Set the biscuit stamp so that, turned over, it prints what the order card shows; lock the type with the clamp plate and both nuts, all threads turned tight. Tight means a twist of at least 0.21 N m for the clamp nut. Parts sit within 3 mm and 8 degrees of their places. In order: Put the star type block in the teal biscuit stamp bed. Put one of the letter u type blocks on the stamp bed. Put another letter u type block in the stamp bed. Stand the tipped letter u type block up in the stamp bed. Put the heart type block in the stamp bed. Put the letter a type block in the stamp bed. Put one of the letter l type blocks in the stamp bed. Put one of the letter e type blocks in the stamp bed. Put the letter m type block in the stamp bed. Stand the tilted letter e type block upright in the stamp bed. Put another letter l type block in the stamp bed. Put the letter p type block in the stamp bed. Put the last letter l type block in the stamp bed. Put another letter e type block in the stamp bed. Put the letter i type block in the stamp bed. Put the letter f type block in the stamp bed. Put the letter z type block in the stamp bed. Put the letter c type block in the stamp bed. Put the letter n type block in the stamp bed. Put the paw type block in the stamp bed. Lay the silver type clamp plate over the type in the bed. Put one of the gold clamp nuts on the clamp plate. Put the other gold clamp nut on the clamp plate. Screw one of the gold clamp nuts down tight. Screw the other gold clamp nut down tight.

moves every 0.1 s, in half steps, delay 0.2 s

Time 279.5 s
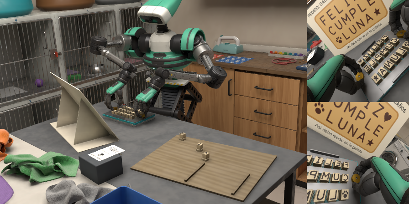C519 R436661707498600492403496477019t512530624i524563625m506563625r491541558l479540552e415593784 L476662675495600505592503539019t516469624i523436625m506435625r490459558l478459553e570632724

R500498498500524502500 Li499511496r500499499l500499499
Rt506521493m500491497r500502499l500501499
R500498498t507522492i499490497m500491496 L502498500
Rt506520493i499491497 Lt500484495i498509497m500511495r500499499
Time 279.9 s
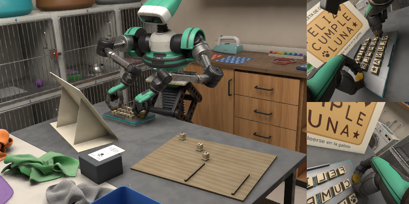C519 R437661707495600493400495503019t513530624i523564625m506563625r490541556l478541551e422594780 L476662675495600507599504513019t515469623i524437625m506435625r490458557l478458552e567631723

Rt502509498i500496499m500496499r500499500 L502498500500502500500t500493498i499504499m500505498
R499498496500502500500t499500500i499500500m500501500l500499501 L502498500500504498500t501500500i500499500m499500500r500501500
Rt499499500i500501500 L502498500500502498500t500501500i500499500m500499500r500501501
R500498498502498500500t500499500i500502500m500502500 L502498500500498500500t500502500i500499500m500499500
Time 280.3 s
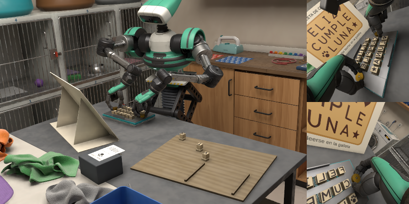C519 R437661707495600493400495504021t513529624i524565625m506564625r490542556l478541551e422594779 L476662675495600507599504512021t515470624i524435625m506434626r490458556l478458551e566631722

R498500500502466500500t501499500i500503500m500502500 L502498501500466500500t499502500i500499500m500498500
R498500500500426498500t501497500i500504500m500504500 L502500501500426500500t500504500i500497500m500497500
R497500505500398498500t502493500i500505500m500506500r500498503l501499502 L501500504500398500500t500505500i500494499m500494499r500501502l501502503
R497500505500390498500t502493500r500499506l501499505 L499498504500390500500t500505500i499495499m500496499r500501506l500501503
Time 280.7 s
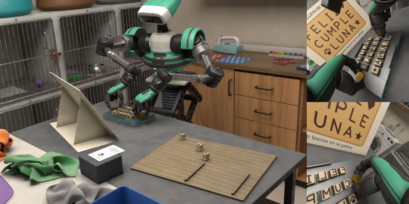C519 R437661706497600493402495481026t513526624i523568625m506567625r490541556l478541551e417592783 L476662675495600506594503535026t515473624i524432626m506431626r490459557l478458551e570632724

R497500505500386498500t502496500l500500504 L497498505500388500500i499496500l501502505
R497500503500384498500t501500500r500500503l500500503 L495500503500386500500i500499500l500500503
R497498503500388498500t500508500i500495500m500494500r500500505l500499504 L496498501500388500500t500495501i500505501m500505501r500500504l501501505
R496498501500400498500t500511500i500490500m500489500l501499504e464488553 L496498501500398500500t500490500i500511500m500511500
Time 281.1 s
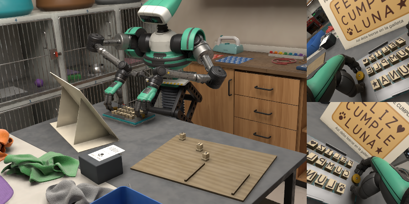C519 R436661707503600493443496418036t515521624i524572625m506572625r490540562l478540556e402589797 L476662675492600500544504590036t515477624i524427625m506427625r490460563l479460556e569635725

R498498500500410498500t500506499i500498500m500497499r500500503l501500502 L497498503500410498500t500493500i500508500m500508500
R500498498498438499500t501512497i499495499m500496498r500501498l501501499 L499500502500438498500t500495499i500503499m500503499
R500498500498470499500t502518494i499492497m500493496r500500497l501500497 L499500502501470498500t502488496i499504498m500504497r500499498l500500498
Rt502516495i499491497r500500497l500500497 Lt503480493i498508497m500509495r500500497
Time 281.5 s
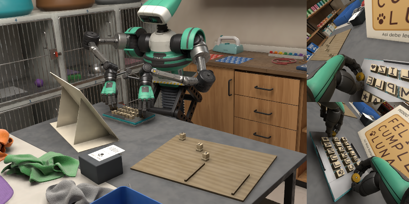C519 R436661707506600496500496400022t515530624i524567625m506566625r490540565l479539559e396587805 L475661675493600494484505599023t514472624i524435625m506435626r490460566l479461560e554638725

R500498500500504500500t501512497i499491498m500493498r500500497 L500500500500504498500t502485495i499506498m500507497l501500497
R502498500502532500500r500500497l500500498e500516494 L502498500500532500500t502488497i499505499r500500497l501499497
R504498501500564500500i499492498r500500497l501501498e506524484 L504498499500566500500t502487497r500500497e565490496
R504500499500590500500t501513496i499492498r500500497l501501498 L504498499500590500500t501484495i499506498m499508497r500500497l500500498
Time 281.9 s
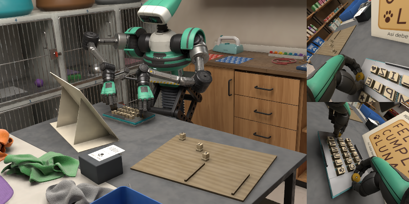C519 R436661707506600496496497400020t515531624i524566625m506565625r490540561l479539556e396589805 L475662675494600495488504599020t515470623i523435625m506435624r490460563l479461556e555638725

R504498499499606502500t502515495i499491497m500492497l500501498 L504498499500604500500t500482494i499508498r500500497l500500498
R503500497500614502500t502518494i498490497m500492497r500501497l500500498 L504500499500614502500t500481494m500509497l500500498
R503498497500616502500t503519493l500500498 L501500498500616502500t500481493i499510497m500510496r500499497l500499498
R503498497500614502500t503520493m499492497l500501498 L501498498500614502500t500481494i499511497m500511496l500499498
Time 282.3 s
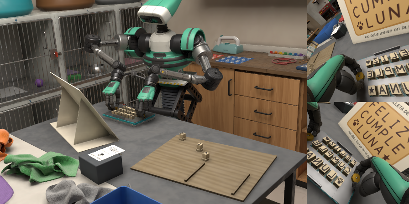C519 R436661707503600493433496425019t514530624i524565625m506564624r490540558l479541553e402591796 L476662675493600500554503584019t516469623i524434625m506435625r491460559l479460554e570635725

R501500496501612504500t504520493r499501499e592514423 L501498498500612502500
R501498496501602504500t503514496i499494498m500494498 L500498498500602502500t500487496i499507498m500508497
R501498498501568504500t501504499i500498500m501499500r500500501l500499501 L500498500500568502500t500496499i499502499m500502499l500500501
R500498498500530502500t501500500i500501500m501501500r501499501 L500498500500530502500t500501500i500499500m500499500r500500501
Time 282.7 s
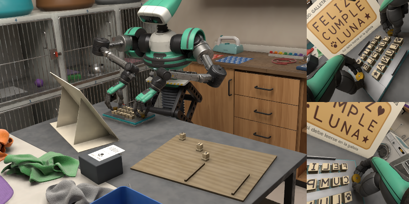C519 R437661707496600493400496491019t513530624i523564625m506564624r490541557l478541551e418594781 L476662675495600506597503525019t516469624i524435625m506434625r491459557l479459552e569631723

R498498499500506500500t501499500i500502500m500501500 Lt500501500i500499500m500499500
R498498500500488500500t502499500i500503500m500502500 L500498502500488500500t500502500i500498500m500498500
R498500500500450500500t502499500i500503500m500502500 L500500502500450500500t500502500i500498500m500498500
R499500502500412500500t502495500i500504500m500505500r500500501l501500501 L499500502500412500500t500504500i500496500m500496500e534520520
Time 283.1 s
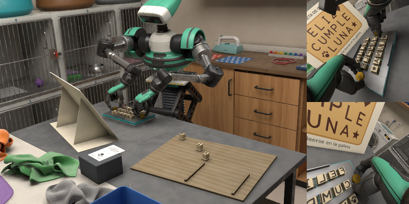C519 R437661707495600493400496502024t513527624i523567625m506566625r491540558l478540552e421595780 L476662675495600506599504514024t516471624i524432625m506432625r491459558l478459553e567630722

R497498505500392498500t502494500r500499503l500500503 L499500504500392500500
R497498505500386498500i500503500m500504500r499501505l500499503 L497498505500386500500m500499500
R497500503500382498500r499500504 L497498505500382500500t500503500i499500500r500500502l500500502
R497500503500382498500t500503500i500499500m500498500r499500506l501499505 L496498501500384500500t499499500i500502500m500503500r499501508l500502507
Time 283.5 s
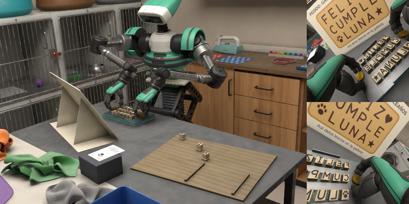C519 R437661707500600492415496448033t515523624i523570625m506570625r491540560l478540554e411591788 L476662675493600503575503566031t516474624i524429625m506429625r491459558l478459553e572633725

R497500503500390498500t500509500i500492500m500491500e451492566 L496500501500390500500t499497500i500508500m500505500
R497500503500400498500t500502500i501500500m500499500r500500503e474474544 L496500501500398498500i500510500
R498496499500424498500t500508499i500497500m500497499r500500499l500501500e491468523 L499498502500422498500i500504500m500505500
R500496498498458499500t501514496i499494498m500495497r500500497l500500497 L500498502500458498500t500500501i500499500m500505500
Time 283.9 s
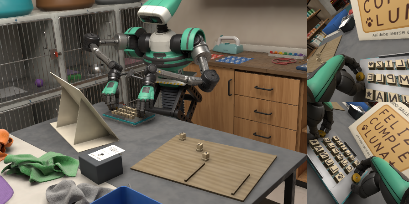C519 R436661708505600496485497401026t515527624i524568625m506567625r490540566l479539559e397588804 L475662675493600496499504600024t515473624i524435625m506433625r490460566l478461559e558639725

Rt502521493i499489497m499490496 Lt500499500i499502500m500501500l501500500
Rt502518494r500500497l501500497 Lt501490498i499507499m500504498r500499498l501500498
R502498501502522500500t502517495i499491498m500492498r500500497l501501498 L500500502500522498500t501488497i499508498m500505497r500500497
R502500501502556500500l501501498 L502500500500556500500t501491498l501500497
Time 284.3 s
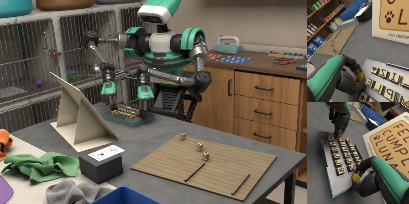C519 R436661707506600496503496400019t515531623i524566624m506565623r490540563l479539556e397586805 L475661675494600494481504598022t515472624i524435626m506435626r490460566l479461559e552639726

R504500499500584502500t503518495i498490498m500492498r500500497l500500498 L504500499500584500500t501490497i499507498m500506498r500500497
R504500499499602502500t503518494i498489497m500491497l500500498 L504500501500602500500t501487496i499508498m500506498r500500497l501499497
R503500497499612502500 L504500499500612500500t500485495i498509497m500507497
R503500497500618502500t503519493r500501497l500501498 L502500500500616502500t500484495i498511497m500509497r500500497l500500498
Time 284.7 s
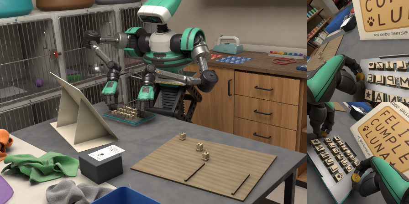C519 R436661707504600494455496411019t515531623i523566625m506564624r490540560l479540554e401585800 L475662675493600498531504595020t516470624i524436626m506435625r490460562l479461556e565637726

R503500495500618502500 L501500498500616502500t500483494i498513496m500510496l500500498
R503500495500616502500 L501500498500616502500r500499497l500500498
R503500495500610502500t504517495i499494498m499495498r500501499 L501498498500610502500t501486496i498510497m500509497
R501500498500576502500t502507499i500498500m500498500r500500501 L501498498500576502500t500495499i499503499m500503499r500500501l501500500
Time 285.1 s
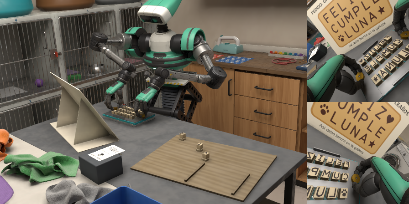C519 R437661707498600492404496471019t513530623i523564625m506563624r490541557l479541552e415588785 L476662675494600504589503545019t515469623i524436626m506435625r490460559l479460553e571633724

R500500498500536502500t501500500i500501500m501500500 L502498500500536502500t500501500i500499500m500499500l500500501
Rt501499500i500501500m501501500 Lt500501500i500498500
R500500498500494500500t502498500i500502500m500501500 L500500502500494500500t500502500i500498500m500498500l500500501
R500500500502458500500i500503500m500502500 L500500502502458500500t500502500i500498500m500498500
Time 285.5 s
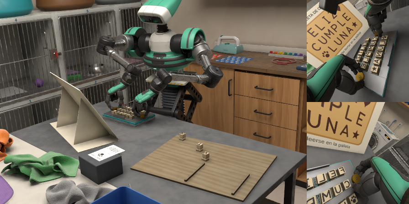C519 R437661707495600493400496505023t512528624i523565625m507565625r490541558l479541552e423592779 L476662675495600506599504512023t516471624i524434626m506433625r490460559l478460554e566631723

R496500501502418500500t501497500i500504500m500504499 L500500502502418500500t500505500i500494500m500495500r500500501
R497498505500396500500i500502500 L499498504500396500500t500505501r500500502l500500502
R497498505500390498500 L498498507500390500500t500505501i499496500r500500504l500500503
R497498505500386498500t501498500i500501500m500502501r500500502l500499502 L497498505500388500500i499499500r500500504l500500503
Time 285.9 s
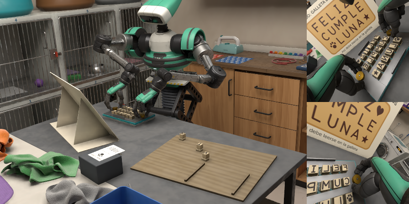C519 R436661707498600493409495460029t514525624i523569625m507569624r490541558l479541552e413588786 L476662675493600504584503555032t515475624i524428626m506428625r490460561l478460555e572633725

R495500503500384498500t501500501i500501501r500500508l500498506 L496500501500384500500t500498500i499503500m500502500r500500504l501501504
R496500501500392498500t501504501i500497501m499496502l500499507 L496500501500392498500t500494500i500507500m500507500
R496500501500404498500m499491501e467490548 L496498501500404498500m500511500
R498498500500416498500t501505500i500494500m500495500 L498498500500416498500t500495500i500507500m500506500
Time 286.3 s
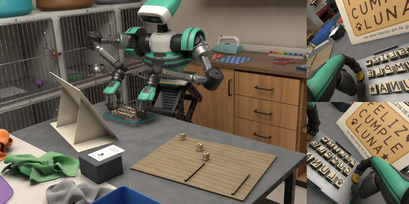C519 R436661707504600494463496407030t514525624i523570626m507570625r490540564l478539557e399586801 L476662675492600498522504597030t515475625i523430626m506430626r490460565l479461559e564637725

R498498499498444499500t500505500i500498500m500499500 L499500502500442498500t500495500i500506500m500505500
R500498500498474499500t501507498i500494498m500496498r500500499 L499500502501472498500t501492498i500504499m500503498l500499499
R500498500500494498500t501516495i499491497m500492497r500500497l501500498 L500500502501494498500t501485495i499507497m499507496r500500497l500500498
R500498500500506498500t502522492i499488496m500489495 L500500502500506500500t501487495i499506497l501500497
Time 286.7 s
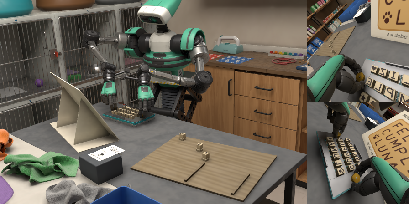C519 R436661707506600496503496400022t515529625i524567626m506566626r490541566l478540559e397585805 L475662675494600494481505598021t515472625i524436626m507435626r490460566l479461560e552639725

R502500501502534500500r500500497l501500497e499516496 L502498501500534500500t501487496i499508498m499509497r500500497l501500497
R502498501500566502500t502515495i499491497m499492497r500500497e506522484 L502498501500566500500t501485496i499508498m500510497r500500497e565488498
R504498501500590502500i498490497l500500498 L504498499500590500500t501483496i498509498m500510497r500500497l501500497
R504498499499604502500t503517494i498489497m499491497r500500497l500500498 L504498499500604500500t501481494i498510497m500511496r500500497
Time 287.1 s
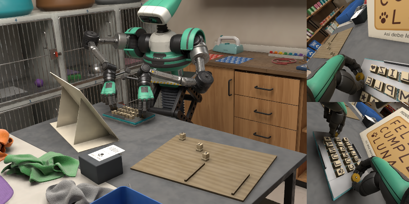C519 R436661707506600496482497402019t514531624i525565625m506564625r490540562l479540556e397588804 L475662675494600496502504600019t516470624i524436625m506436625r490460562l479461556e558638725

R504498499499612502500t504520493i498489497m500491496l500500498 L504498499500612500500t501479493i498511497r500500497l500500498
R503498497499614502500t504522493i498488497m500491497r500500497l500501498 L504500499500614502500m500512495r500499497l500499498
R503498497500614502500i498489497l500501498 L504498499500612502500t500481494m500511496
R503498495500612502500r499501498l500501498 L501498498500612502500t500483495i498511497
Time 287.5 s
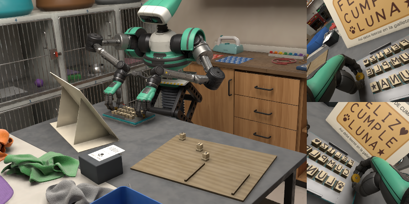C519 R436661707502600492426496432019t514530624i524564625m506563625r491540559l479540554e403589795 L475662675493600501562503578019t517469624i524436626m506436626r491460559l479461554e569635725

R503498497500602502500e587516436 L501498498500604502500t499484495r499499499l500499499
R501498498500566502500t506521493i498491497m500493497r500501499l500501499 L500498500501566504500i498510497
L500498500500528502500t499485495m500511496r499499499
Rt507519494i499492497r500501499l500501499 Li499509497m500510496r500499499l500499499
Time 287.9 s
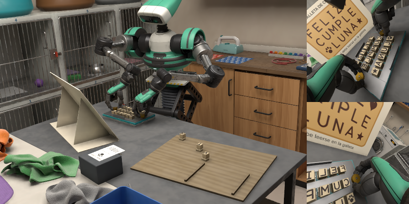C519 R437661707496600493400496498019t513530624i524564625m506563625r490541557l478541552e419593781 L476662675495600506598504518019t516470624i524436626m506435626r490459557l479460552e568631723

Lt500486496
Rt506518494m500493497 L502498501t500486496i499508498m499509496
R499498496500502500500t502509498i499496499m500497499 Lt500493498i499503499m500505498
R499498496500504500500t499500500i499500500m500501500 L502498501500502500500t501500500i499500500m501500500l500501501
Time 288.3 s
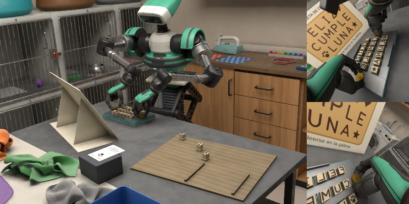C519 R437661707495600493400495503019t514530624i524564625m506563625r490542556l478542551e422593779 L476662675495600506599504513019t515470624i524437626m506435626r490458556l478458551e567631722

Rt500499500i500501500 L502498500t500501500i500499500m500499500
R500498498500498500500t501499500i500502500m500502500 L502498500500498500500t500502500i500499500m500499500
R500498500500470500500t501499500i500503500m500502500 L502500500500470500500t500502500i500498500m500499500
R499500502500430500500t501498500i500504500m500503500 L502500501501430498500t500503500i500497500m500497500
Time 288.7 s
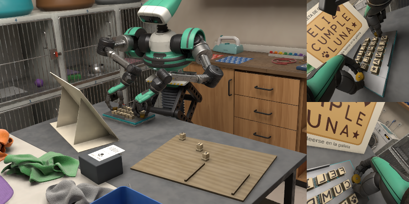C519 R437661707495600493400496504023t512527624i524566625m506565625r490542556l478542551e422593779 L476662675495600506599504512023t515471624i524434626m506433626r490458556l478459552e567631722

R497498503500400500500t501494500i500505500m500506500r500499502l501498503 L501500504502402500500t500506500i499493499m500494499r500501502l501500502
R495500505500390498500t502494500r500498506l500499503 L500498506500390500500r500502506l501502503
R497500505500388498500r500500505l501498505 L497498505500388500500m500498499r500500505l501501505
R497500503500386498500t501499500r500500503l500499503 L495498503500386500500i501500500r500500503
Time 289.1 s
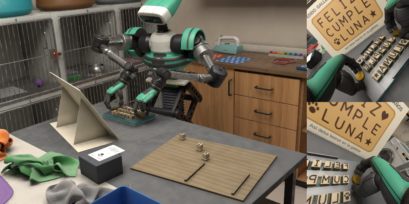C519 R436661707500600492415495448033t514523624i524571625m506571625r490541559l478541553e410588789 L476662675493600503576503565034t515477624i523428625m507428626r490459559l479460553e573633725

R499498502500390498500t500506500i500495500m500494500r500500505l501499505 L494500501500388500500t500494500i500505500m500506500r500500505l500500505
R496498501500400498500t500509500i500490500m500489500e461490556 L497500503500400500500t500495500i500511500m500511500
R496500501500410498500t500503500i500499500m500499500 L497498503500410498500t500495500i500511500
R498498499500434498500t501509498i499497499m500497498r500500499l500500499 L499498502500434498500t500496500i500505500m500505500
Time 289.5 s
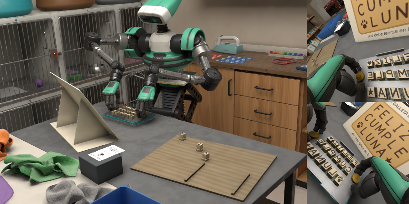C519 R436661708505600495473496404027t515526624i524568626m506567626r490540565l479539558e398587803 L475662675492600497511504599027t515474624i524431625m507432625r490460565l479461559e562637725

R500498500498466499500t502515495i499494497m500495496r500500497l500500497e494498510 L499500502501464498500t500501500i500501500m500501500
Rt502520493i499490497m500491496 Lt501492498i499504499m499506498r500500499l500500499
Rt501514496i499493498m500494498r500500497l501500498 L502500501501500498500t501484495i499508497m499510495r500500497l501500497
R502498500502524500500t501511497m500495499r500500497l501501498e499514496 L502500501500526498500t502478493i498511496m499513494
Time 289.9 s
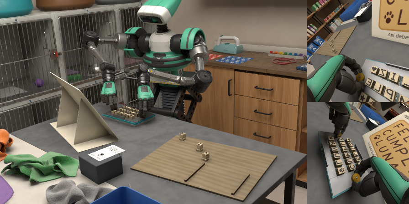C519 R436661708506600496503496400020t515531623i524567625m506565624r490540563l479539557e396586805 L475661675494600495480504598022t515472624i524436626m507435626r490460566l478461560e553638725

R502498501502560500500l501501498e503526487 L502500501500560500500r500500497e561490497
R504498501500588500500i499492499m500494499r500500497l500500498 L504500501500588500500i498511497m500512495r500500497l501500497
R504498499499604502500t502514496i499491498m500493498l500500498 L504500501500604500500
R503498497499612502500t502517495i499490498r500501497l500500498 L504500501500612500500t500480493r500500497
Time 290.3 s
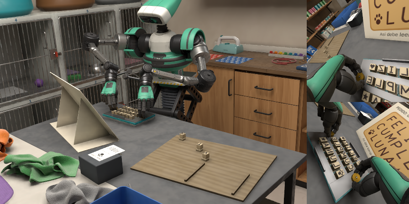C519 R436661708506600495470497405020t515531623i523566625m506565624r490540560l479540554e397589803 L475662675493600497514504599019t517470624i523437625m506436625r490460562l479461557e562636724

R503498497500614502500t503520494i499490497m500492497l500501498 L504500499502616501500t499480493r500500497l500500498
R503498497500612502500t503520493 L504500499502614501500
R503498497500612502500t504521493r499501499l500501499 L502500500500612502500t499481494m499513495r500499498l500500498
R501498496501608504500t504517495i499494498m499494498e592518431 L502500500499608502500t499485495i499510497m499511496
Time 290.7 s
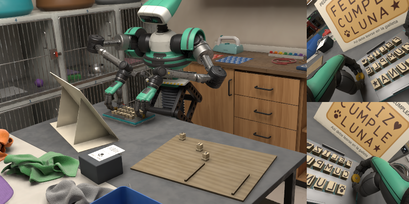C519 R436661707500600492412496453019t513530624i524564625m506563624r490541557l479541552e409591789 L476662675494600504579503561019t516469624i524436625m507435625r491460559l479461554e572632724

R501498498502576501500t502506498i499498499m500498499r500500499 L502498500500576502500t500494499i500504499m500504499r499500500l500499500
R500498498500536502500t501500500i500501500m500501500r501499500l500499500 L502498500500538502500t501500500i500499500m501500500r500501501l500500501
Rt501499500i500501500 Lt501501500i499498500m501499500
R500498500500494500500t501499500i500502500m500502500r500500501 L500500502500496500500t500502500i499498500m500499500
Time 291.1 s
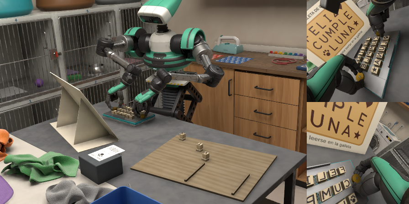C519 R437661707495600493400496504021t512529624i524565625m506565625r490541557l478541551e422594780 L476662675496600507599504513021t516470624i524435626m506434626r490460558l479460553e567630722

R500500500502458500500t501499500i500503500m500502500 L502500501500458500500t500502500i500498500m500498500
R498500500502418500500t501495500i500505500m500505500r500500501l501500501 L500500502500418500500t500505500i500495500m500496499r500500501l500500501e537516517
R497500503500394500500t502494500m500505500r500500503l501498502 L501498504500396500500t499506500i500494500m500494499r500500503l500500502e528526520
R497498505500390498500r500499504l501499505 L497498505500390502500i499496499m500496499r500500504
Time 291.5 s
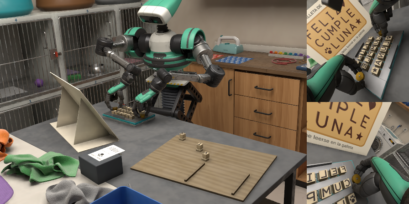C519 R437661706497600493403495478027t513526624i524568625m506567625r491541558l478540552e416592783 L476662675495600505592503538027t517473624i524431626m507431626r491460559l479461554e571631724

R497500505500388498500i500502500l500499504 L497498503500386500500i500499500m500499500
R497500503501384498500t501501500i500501500m500500501r499500506l500500506 L497498503500384500500t499499500i500502500r499499505l500500504
R496500501500390498500t500507500i500495500m500494500e446496570 L496498501500392500500t499494500i500508500m500507500
R496498501500402498500t500508500i500492500m500493500e466486552 L496498501500402500500t499493501i500509500m500508500
